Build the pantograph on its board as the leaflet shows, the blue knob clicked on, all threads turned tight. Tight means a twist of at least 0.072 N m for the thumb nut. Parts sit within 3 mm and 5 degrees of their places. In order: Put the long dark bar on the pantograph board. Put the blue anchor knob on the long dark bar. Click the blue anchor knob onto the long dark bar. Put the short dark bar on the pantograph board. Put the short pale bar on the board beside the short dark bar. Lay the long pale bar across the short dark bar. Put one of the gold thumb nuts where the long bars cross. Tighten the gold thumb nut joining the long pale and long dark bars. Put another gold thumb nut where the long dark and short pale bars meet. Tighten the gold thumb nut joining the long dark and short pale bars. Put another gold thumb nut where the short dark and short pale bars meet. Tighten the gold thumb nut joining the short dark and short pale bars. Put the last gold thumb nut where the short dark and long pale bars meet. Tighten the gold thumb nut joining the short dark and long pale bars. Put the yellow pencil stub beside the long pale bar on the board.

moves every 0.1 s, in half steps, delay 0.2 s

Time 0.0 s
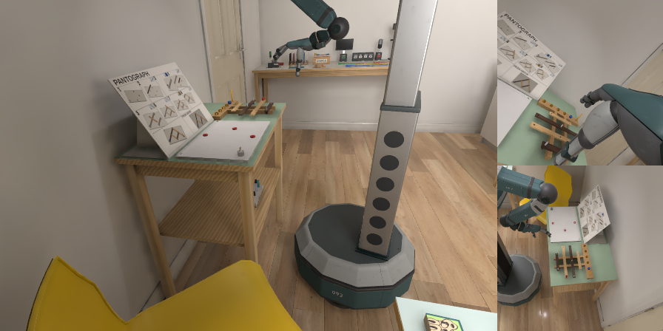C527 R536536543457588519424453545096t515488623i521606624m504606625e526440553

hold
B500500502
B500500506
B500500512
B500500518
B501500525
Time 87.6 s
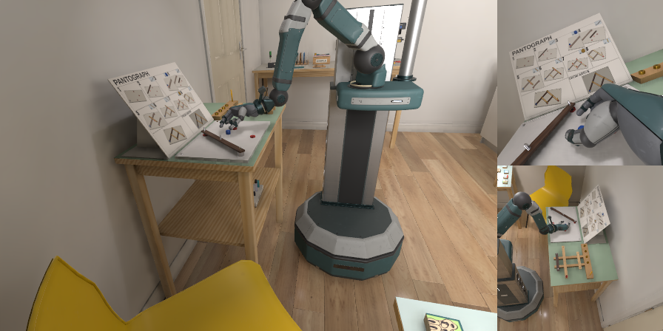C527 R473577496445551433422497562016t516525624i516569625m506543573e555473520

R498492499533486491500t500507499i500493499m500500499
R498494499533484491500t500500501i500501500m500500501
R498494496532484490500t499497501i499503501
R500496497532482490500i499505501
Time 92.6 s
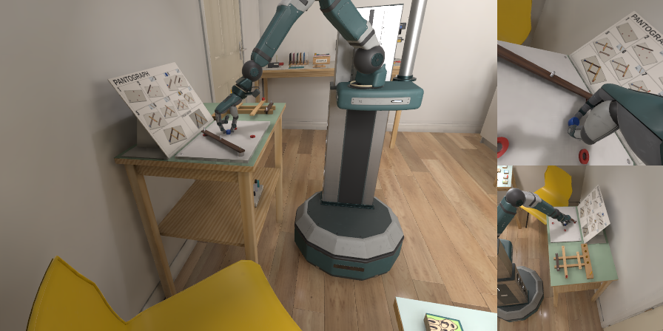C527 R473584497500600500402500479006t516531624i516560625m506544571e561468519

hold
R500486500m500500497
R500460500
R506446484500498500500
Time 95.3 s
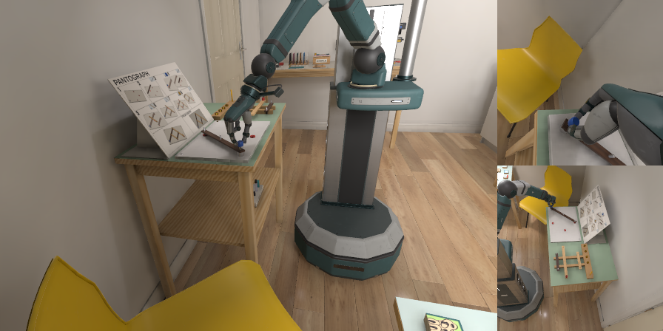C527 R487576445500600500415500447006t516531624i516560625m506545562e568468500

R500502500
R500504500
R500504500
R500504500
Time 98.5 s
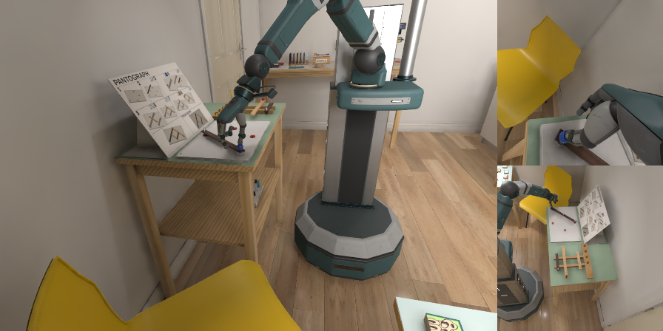C527 R482576442500600500415500447020t515522624i515571625m507544574e565472498

R500528500t500501501
R502528501
Rt500501501
hold
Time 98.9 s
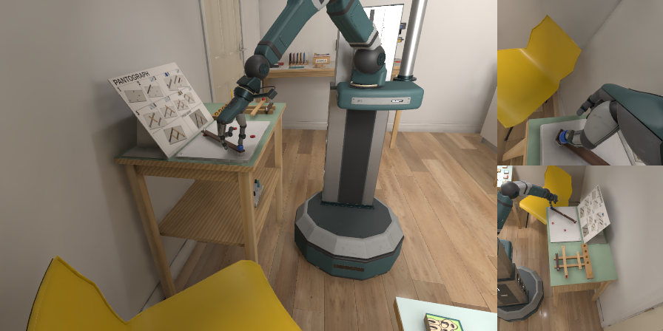C527 R482576441500600500415500447021t515522624i515571625m507544574e564472498

Rt500500501
hold
R499522502
R499514502
R500502503
R500488503t501500501
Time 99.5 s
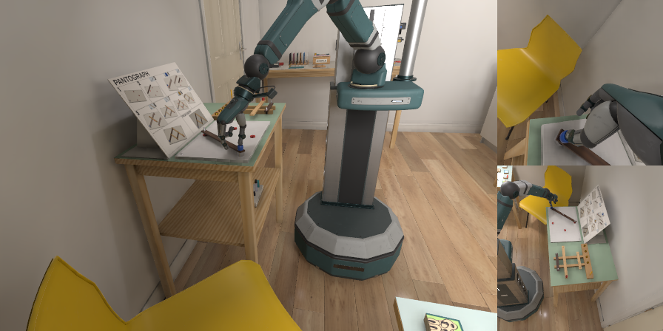C527 R482576441501600500415501447020t515522624i515571625m507544574e564472498

R499472502
R499460502
R500462500t500500499
R500470500
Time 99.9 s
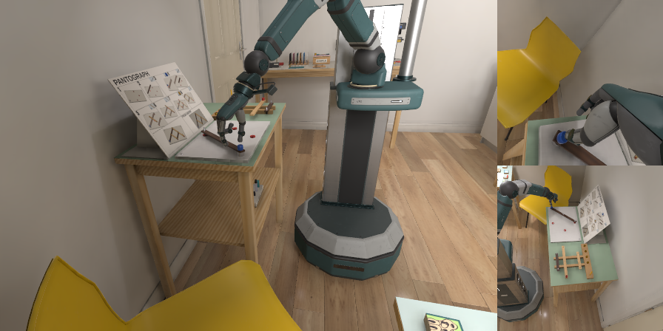C527 R482571442500600500415500447020t515522625i515571625m507544574e566470500

R500484500
hold
hold
hold
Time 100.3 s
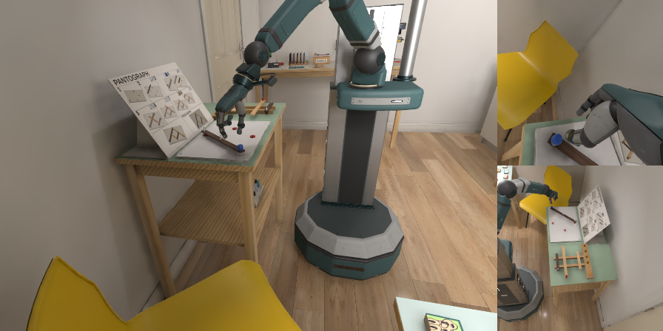C527 R482567442500600500415500447020t515522624i515571625m507544574e568468500

Rt500499500i500502500m500500501
Rt500492502i501510502m499501510
Rt500480501i501522501m498513533
Rt500471499i503528499m497541547
Rt500473497i503523497m498554540
Ri505514497m499550520
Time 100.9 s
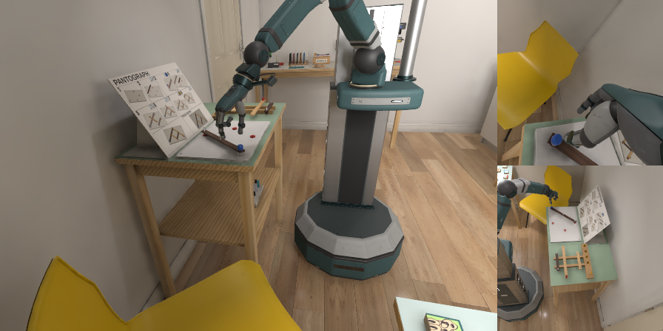C527 R482567442500600500415500447041t515510626i516586627m505547595e568468500

Rm501527503
Rm501513500
hold
R502500501t500506501i500496501m500496500
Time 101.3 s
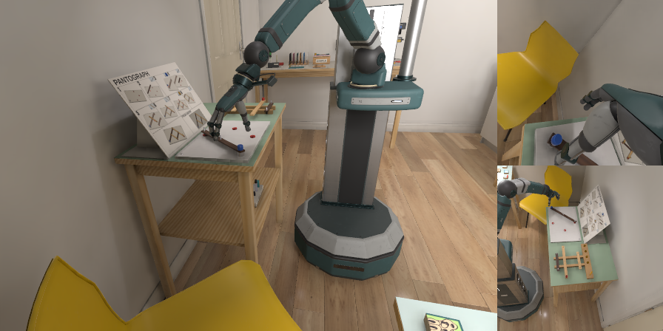C527 R482567442500600500415500447096t515488623i521605624m504602625e568468500

R508500522500502500500t500517502i500483502m500489500
R515500551500506500500t500517501i500484501
R522500580502510501500t500514500i500487500m500488500
R528500598500512503500t500511500i500490500m500488500
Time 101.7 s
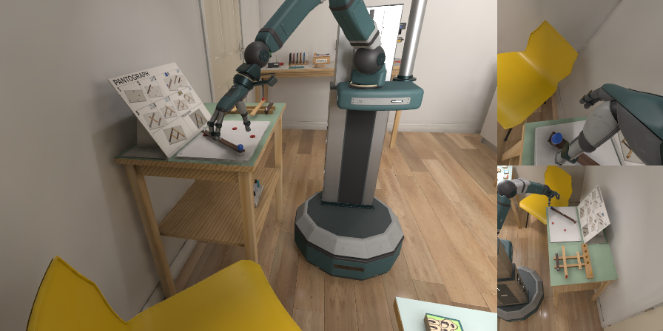C527 R483567445500600500415500448084t515498624i521595626m504598625e569466503

R531502606502512501500t500514500i500488500m500488500
R530502608502514501500t500515500i500488500m500488500
R529502609502516501500i500489500m500488500
R529500609502516501500t500503500i500495500m500489500
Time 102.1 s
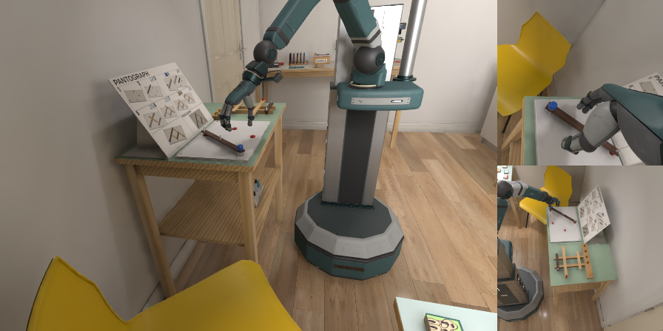C527 R489568465498600500411498455053t515514624i521580626m504584625e576459512

R529500612503518500500t500502500i500496500m500495500
R529500612503518500500t500499500m499500500
R529502612502520501500t500506499i500494499m500499499
R529502612502520501500t500501500i500498500m500499500
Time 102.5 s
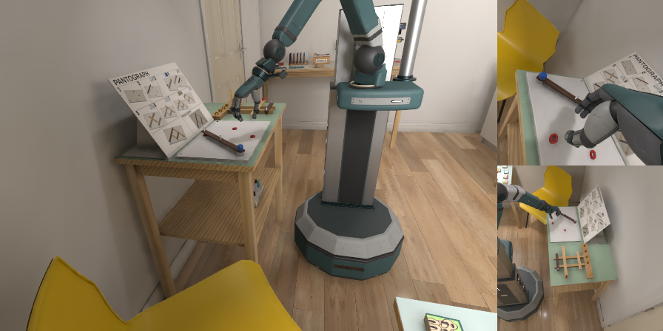C527 R496568491497600501405498468037t515521624i521572626m504573626e583454521

R529500612503522500500t500506499i500496499m500496499
R529500612503522500500t500499500i500502500m500499500
R528502614503524500500
R528502614502526501500
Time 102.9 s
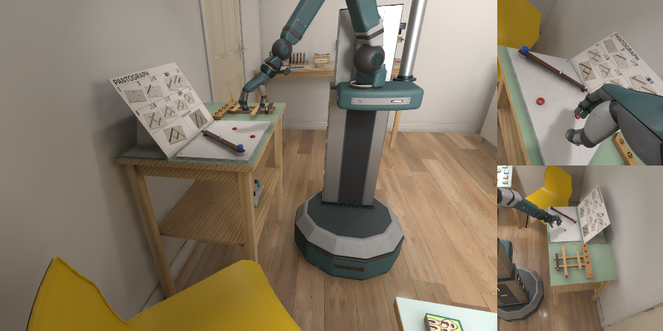C527 R503568513497600502401497484030t515525624i521568625m504571625e591450528

R529500615502526501500
R529500615504526501500
R529500615503526500500
R529502615503528500500
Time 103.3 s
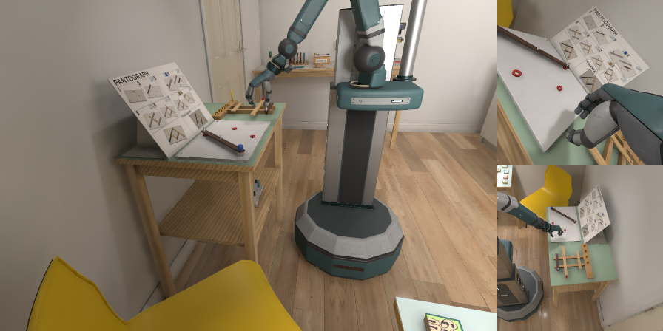C527 R508568533496600504400496501033t515523624i521571625m504571625e596449532

R531500616503528500500
R531500616503528500500
R531504614503528500500
R529510609503526500500
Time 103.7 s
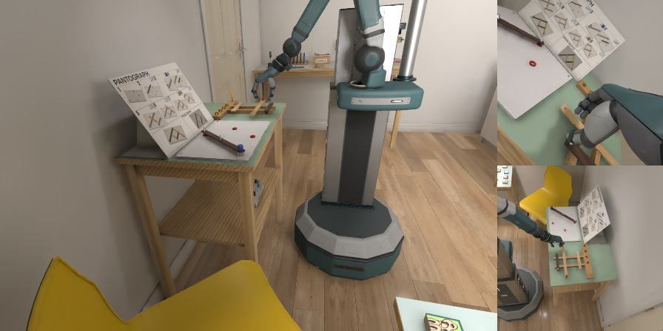C527 R514568556497600506402496521033t515523624i521571625m504571625e598449536

R522522583503520500500
R513538550503510500500
R505532522503504500500
R502514510
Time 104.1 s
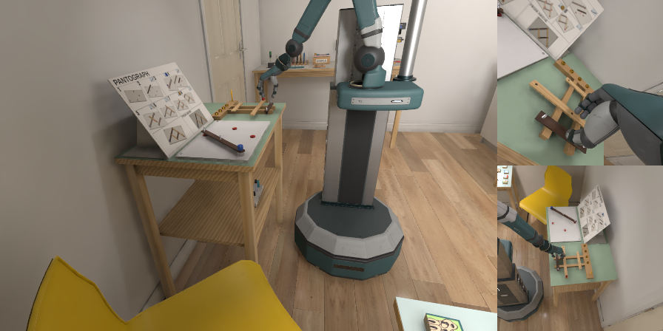C527 R519573575498600508407495537033t515523624i521571625m504571625e594450541

hold
R502500501
hold
hold
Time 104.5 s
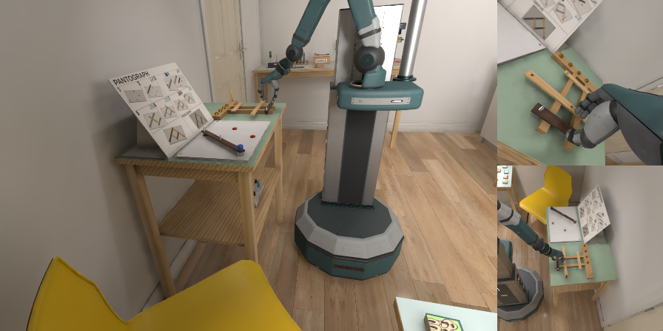C527 R519575576498600508407495537033t515523624i521571625m504571625e593451542

hold
R500520500
R500540500
R500546500
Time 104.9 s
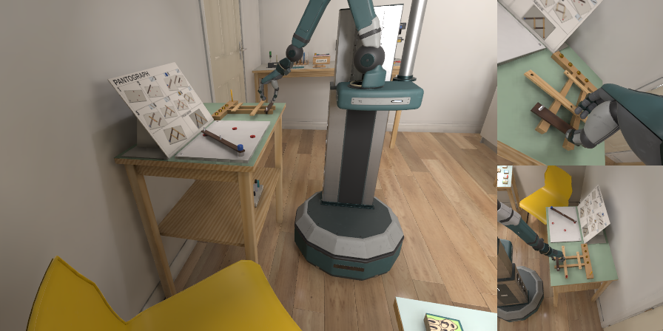C527 R519576576498600508407495537033t515523624i521571625m504571625e591451543

R503538500
R503524500
hold
hold
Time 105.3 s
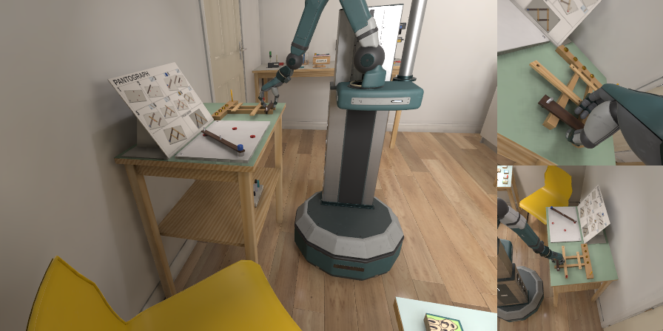C527 R520584576498600508407495537033t515523624i521571625m504571625e584454547

hold
Rt500506501i500496501m500496501
Rt499506501i501496501
Rt499506501
Rt500508499i500496500m500495500
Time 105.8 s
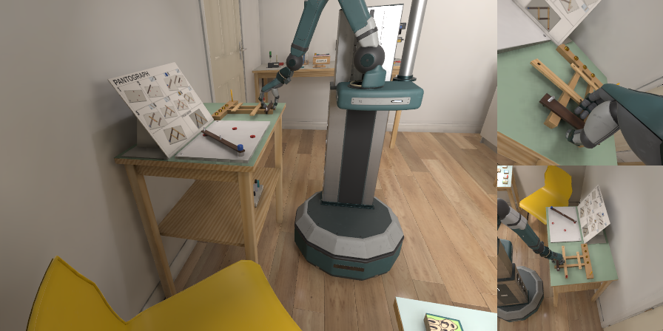C527 R520584576498600508407495537027t515526625i521569626m504569626e584454547

Rt501507499i500496500m500495499
Rm500495499
Rt501507499i500496500m500495499
Rt500509499m500495500
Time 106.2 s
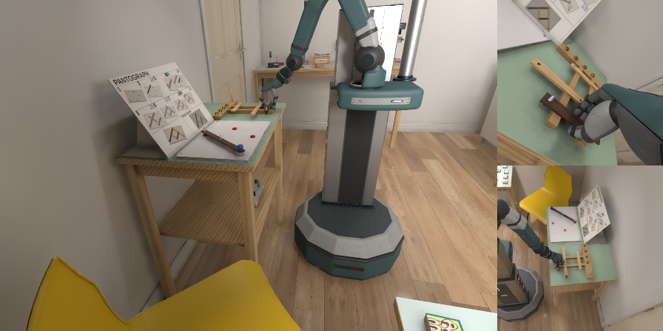C527 R520584576498600508407495537018t515532624i522565626m504565626e584454547

Rt500510498i499496500m499496500
Rt499511498m499495500
Rt499513497i499495499m500493498
Rt499512497i499495499m501492497
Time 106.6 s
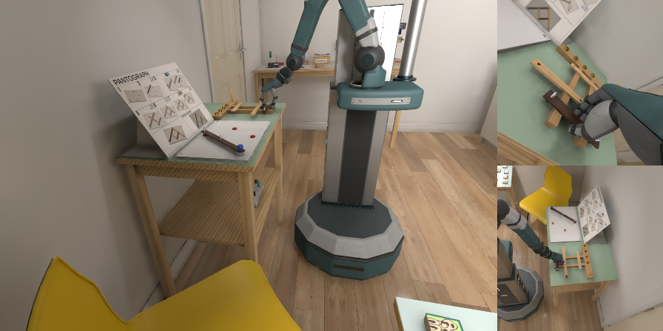C527 R520584576498600508407495537016t515533625i522565627m504564627e584454547

R500496500
R500474500
R500450500
R501442498
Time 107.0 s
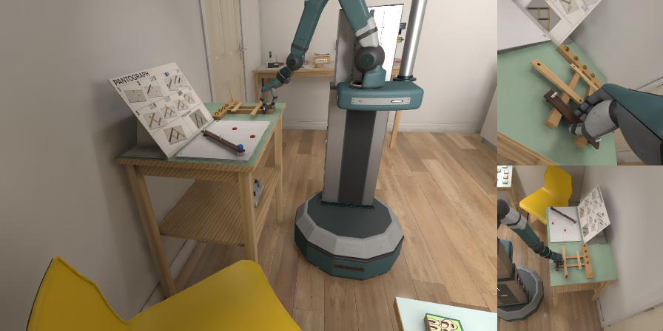C527 R520582576498600508407495537015t515534625i521565627m504564627e586453546

R500448500
R500468500
R500488500
hold
